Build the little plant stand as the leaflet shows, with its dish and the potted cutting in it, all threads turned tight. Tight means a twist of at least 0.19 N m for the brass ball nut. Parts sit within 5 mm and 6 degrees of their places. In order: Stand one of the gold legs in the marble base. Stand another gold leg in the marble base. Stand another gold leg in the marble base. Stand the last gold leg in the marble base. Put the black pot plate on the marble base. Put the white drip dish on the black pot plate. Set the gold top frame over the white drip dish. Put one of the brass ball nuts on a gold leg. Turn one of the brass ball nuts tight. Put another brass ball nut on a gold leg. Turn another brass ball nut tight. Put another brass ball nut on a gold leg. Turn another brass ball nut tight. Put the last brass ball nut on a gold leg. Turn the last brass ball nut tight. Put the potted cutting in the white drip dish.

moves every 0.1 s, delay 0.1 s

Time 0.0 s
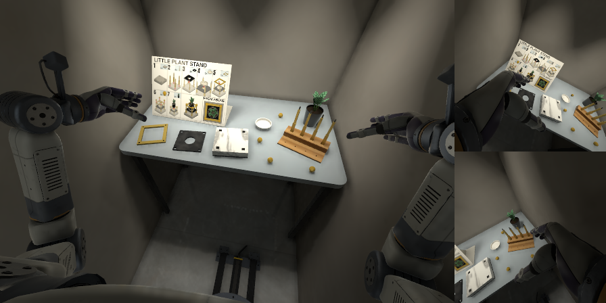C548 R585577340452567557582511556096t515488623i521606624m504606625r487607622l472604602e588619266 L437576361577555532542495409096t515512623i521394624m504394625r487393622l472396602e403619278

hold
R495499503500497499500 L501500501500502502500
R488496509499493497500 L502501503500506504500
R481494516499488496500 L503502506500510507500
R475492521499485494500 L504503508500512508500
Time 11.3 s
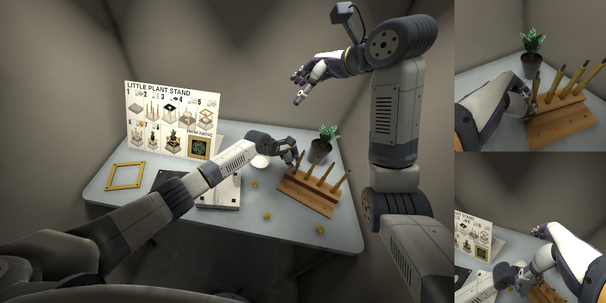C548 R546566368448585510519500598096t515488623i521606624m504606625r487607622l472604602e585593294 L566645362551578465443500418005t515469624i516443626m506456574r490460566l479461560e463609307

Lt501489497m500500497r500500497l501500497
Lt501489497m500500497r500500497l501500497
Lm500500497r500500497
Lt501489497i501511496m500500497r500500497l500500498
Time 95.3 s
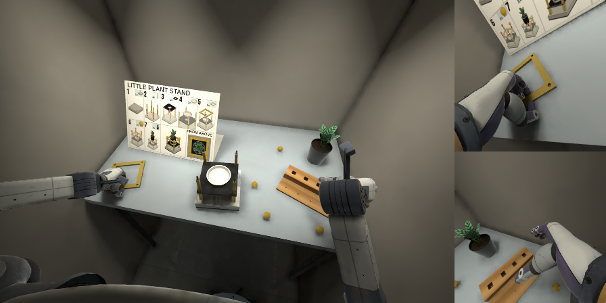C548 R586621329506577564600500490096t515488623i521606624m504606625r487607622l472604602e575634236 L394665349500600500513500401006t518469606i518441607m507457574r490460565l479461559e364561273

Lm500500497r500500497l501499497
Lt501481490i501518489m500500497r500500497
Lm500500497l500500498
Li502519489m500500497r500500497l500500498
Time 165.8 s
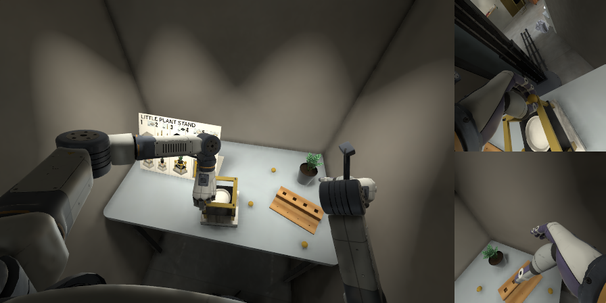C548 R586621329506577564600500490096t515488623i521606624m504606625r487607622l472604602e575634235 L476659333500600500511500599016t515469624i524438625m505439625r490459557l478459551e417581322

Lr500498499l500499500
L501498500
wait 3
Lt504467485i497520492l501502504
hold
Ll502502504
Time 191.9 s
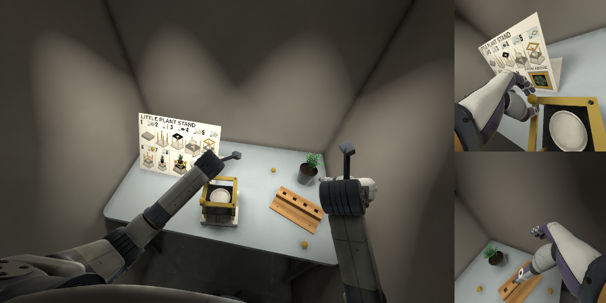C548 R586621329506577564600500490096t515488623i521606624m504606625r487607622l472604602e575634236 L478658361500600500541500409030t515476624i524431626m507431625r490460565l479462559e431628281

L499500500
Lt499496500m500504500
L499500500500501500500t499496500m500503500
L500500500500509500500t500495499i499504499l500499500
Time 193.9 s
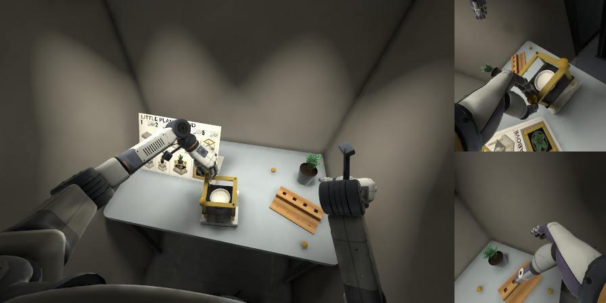C548 R586621329506577564600500490096t515488623i521606624m504606625r487607622l472604602e575634235 L477659362500600500412500548018t515470624i524438626m506437625r490458557l478459552e414600310

L501499501499552501500t499495499r500500502
L501499500499552501500t499493499i499505499m500502499r500500499l501500500
L501499500500551501500m500503499l500499498
L501499500500544501500r500499498
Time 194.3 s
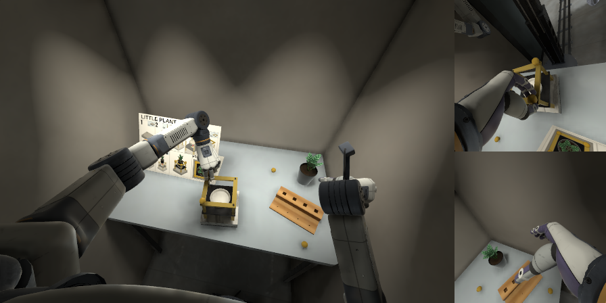C548 R586621329506577564600500490096t515488623i521606624m504606625r487607622l472604602e574634235 L478659362501600500478500598018t515470624i524438626m506437625r490458559l479460554e437593321

L501499500500535501500t499495499
L500499500500520501500t499496499i499504499m500502499
L500499500500508501500t499497499i500503499m500501499r500501501l500501501
Lt499498499r500501503l500501502
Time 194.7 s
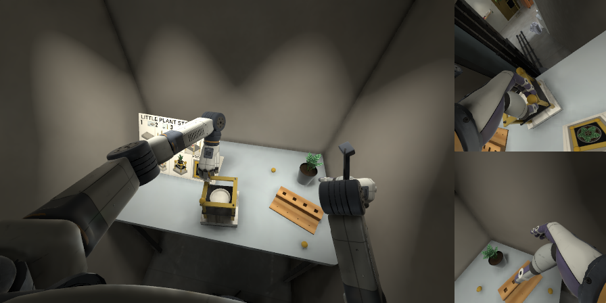C548 R586621329506577564600500490096t515488623i521606624m504606625r487607622l472604602e574634235 L478659362500600500519500598018t514471624i524438626m506437625r490457558l478459552e442591323

Li500502500m500501500r500501503l501501503
Lt500498500r500501503
Lt500496499i499503499
hold
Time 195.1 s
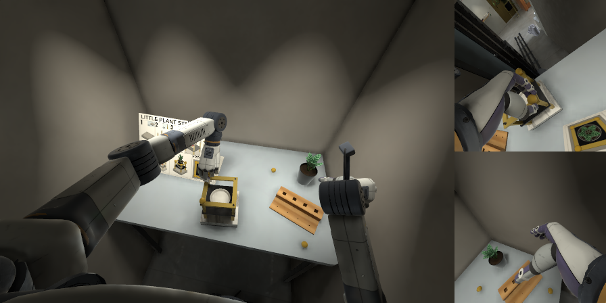C548 R586621329506576564600500490096t515488623i521606624m504606625r487607622l472604602e575634235 L478659362500600500520500598018t514471624i524438626m506437625r490459562l479460556e442591323

L501499500t500497499i499502499
Ll500500501
Lr500500501
Li500503499
Lt500496499
L500499500500499500500t500498500i500502500
L500499500500495500500t500499500i499500500m500501500
L500499500500487500500t500502500i499498500m500498500
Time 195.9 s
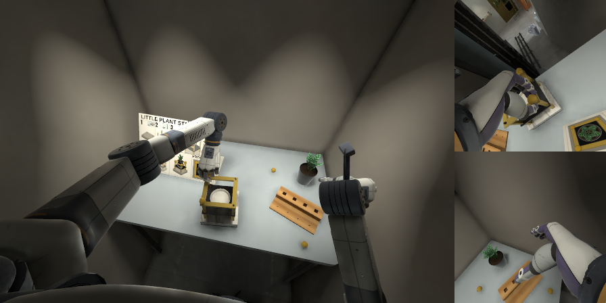C548 R586621329506577564600500490096t515488623i521606624m504606625r487607622l472604602e575634235 L478659362500600500518500598019t514471624i524438626m506437626r490459563l479460557e443591323

L500499500500476500500t500504500i500496500m500496500
L499500500500464499500t500506500i500492500m500494500
L498501500500454499500t500503500i500493499r500500502l500500502e465511490
L498501500500448500500i500497500
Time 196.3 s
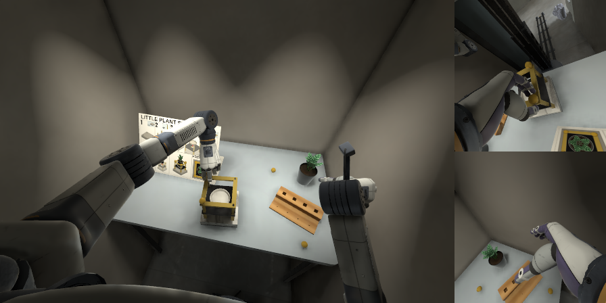C548 R586621329506577564600500490096t515488623i521606624m504606625r487607622l472604602e574634235 L478659362500600500468499595031t514476624i524430626m506431626r490459563l479460557e433594320

L499500500500446500500t501499500r500500502
L499500499500446499500i500501500l500500501
L499500499500446499500r500500501
L500500499500446499500l500501501e454513467
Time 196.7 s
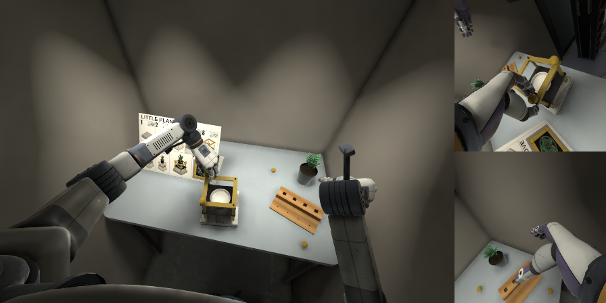C548 R587621329506576564600500490096t515488623i521606624m504606625r487607622l472604602e575634235 L478659362499600500410499544030t515475624i524430626m506430626r490459565l478460559e415602309

L500500499501446499500
L500500498501446499500
L501500498501448499500e481519464
L501500498501448499500e498531461
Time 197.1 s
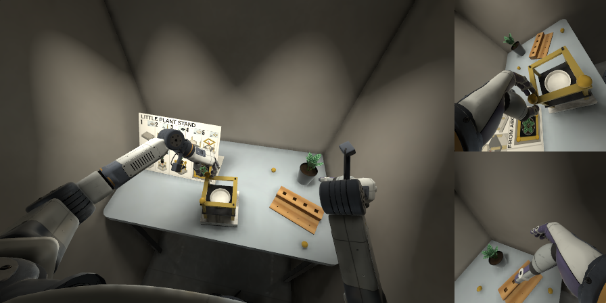C548 R587621329506576564600500490096t515488623i521606624m504606625r487607622l472604602e575634235 L478658362499600500403499477030t515475624i524430625m506430626r490459566l478461560e403604299

L501501499501449500500e509532464
L501501500500448500500
L501500500501447500500
L501501500501446501500
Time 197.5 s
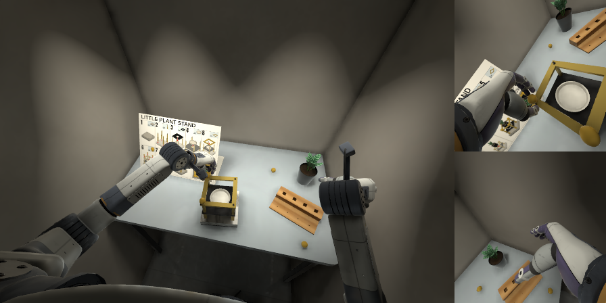C548 R586621329506576564600500490096t515488623i521606624m504606625r487607622l472604602e575634235 L478659362501600499444500417030t515475624i524430625m506430626r490459566l478461560e405616285

L501500500501446501500
L501500500500446501500
L502501499500445501500
L502500499500448502500e547505513
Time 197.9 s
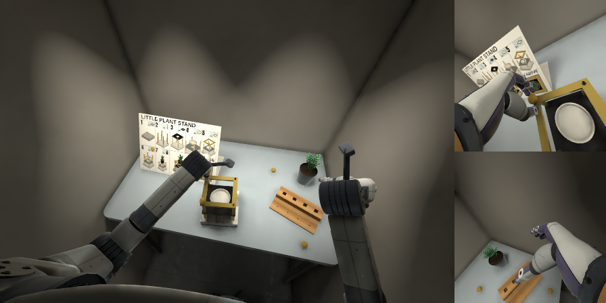C548 R586621329506577564600500490096t515488623i521606624m504606625r487607622l472604602e575634235 L478659362502600500519499402030t515475624i524430625m506430626r490459566l478461560e424628278

L502500500500456502500e533497520
L500500501500468502500
L500500500499483501500
hold
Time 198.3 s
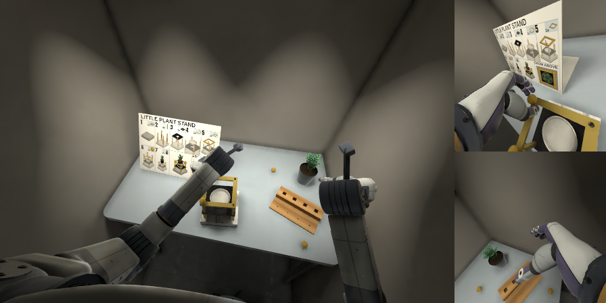C548 R586621329506577564600500490096t515488623i521606624m504606625r487607622l472604602e574634235 L478658361500600500570500429030t515475624i524430625m506430626r490459566l478461560e441629282

hold
hold
hold
hold
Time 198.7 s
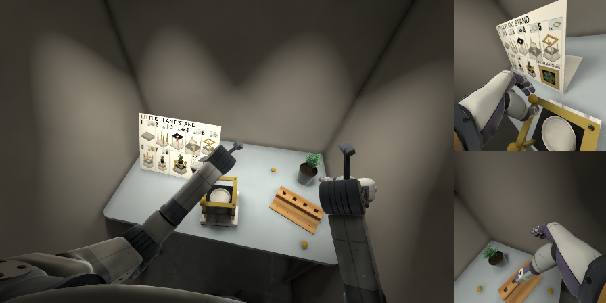C548 R586621329506576564600500490096t515488623i521606624m504606625r487607622l472604602e575634236 L478658362500600500571500429030t515475624i524430625m506430626r490459566l478461560e442629283

L500501500
L500501500
L500501500
hold
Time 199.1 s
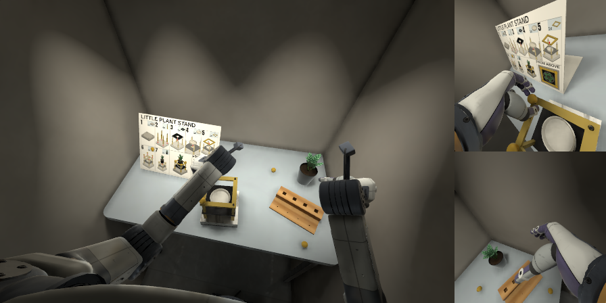C548 R586621329506576564600500490096t515488623i521606624m504606625r487607622l472604602e574634236 L478659362500600500570500429030t515475624i524430625m506430626r490459566l478461560e442629283

hold
Lt500495500i500505500m500506499
hold
L499500500t500495500i500506500m500506500
Lt500495499i500503499m500502499
Lt501486496i499506498m500506498r500500498l501499498
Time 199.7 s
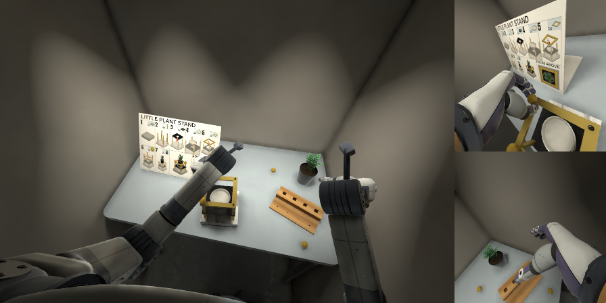C548 R586621329506577564600500490096t515488623i521606624m504606625r487607622l472604602e574634235 L478659362500600500570500429021t515471624i524435626m506435625r490459566l478461560e442629283

Lt502480493i499509497m500509496r500500497
Lt501482494m500508497l501499497
Lm500508497r500500497
L500499501500503500500t501485495r500500497l500500498
L500499501500511500500t501486496i498507498m500507497l500500498
